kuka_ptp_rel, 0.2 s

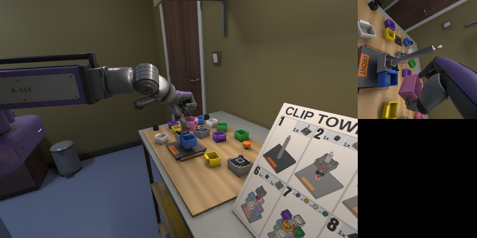R joints 18 88 12 41 -53 -91, 660 -94 172, 41 -18 -89, 63 77 14, 25, tips 15 14 122, 15 75 123, 7 32 71, -8 29 65, -17 31 57. Torso joints 702. Base. Camera 423 -634 395, 32 88 -34, 92 -37 -10

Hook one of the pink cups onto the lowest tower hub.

PTP_REL {A1 1.68, A2 -2.58, A3 0.9, A4 7.56, A5 -11.45, A6 -16.90}
GRIP(10.0)
